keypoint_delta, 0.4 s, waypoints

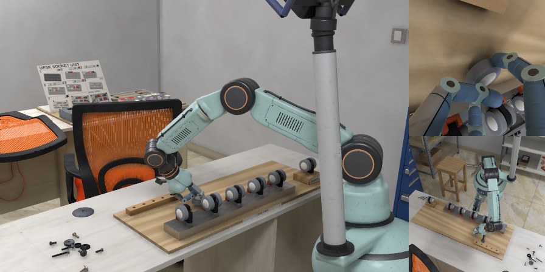R -20 718 1511, 51 81 29, 70 -59 41, 42, tips 0 24 114, 30 13 150, -29 12 150. Base. Camera 748, 0 30 95, 100 -2 0

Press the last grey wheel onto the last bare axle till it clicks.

R520411493466508470453546466t500500500i485497497m515498496 B500500500
